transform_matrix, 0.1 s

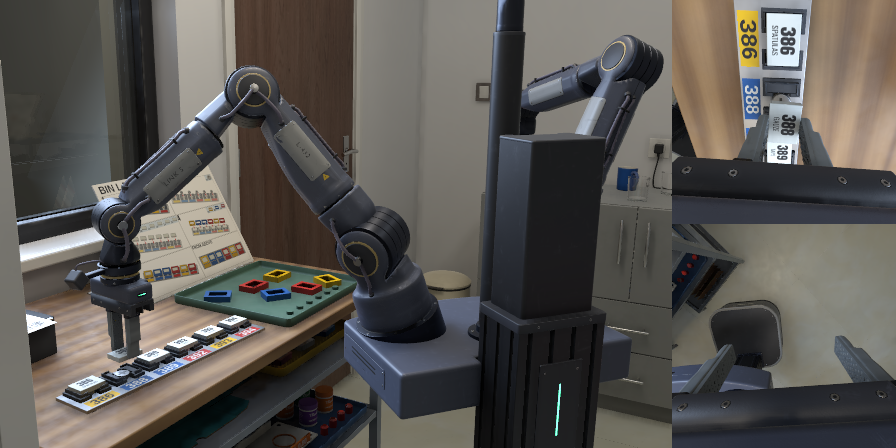R 337 -289 223, 0 0 -100, 0 -100 0, 110. L 123 635 57, 0 0 -100, 84 54 0, 33. Base. Camera -1039 677 523, 92 -34 -22, -34 -94 0
right matrix: 1.000 0.000 -0.002 0.337 0.000 -1.000 0.001 -0.289 -0.002 -0.001 -1.000 0.223; gripper: 0.110
left matrix: -0.544 0.839 0.000 0.123 0.839 0.544 -0.003 0.635 -0.003 -0.002 -1.000 0.057; gripper: 0.033
base: 0.000 0.000 0.000

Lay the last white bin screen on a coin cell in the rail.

right matrix: 1.000 0.000 -0.001 0.337 0.000 -1.000 0.001 -0.289 -0.001 -0.001 -1.000 0.223
left matrix: -0.585 0.811 0.002 0.111 0.811 0.585 -0.001 0.643 -0.002 0.001 -1.000 0.047; gripper: 0.023
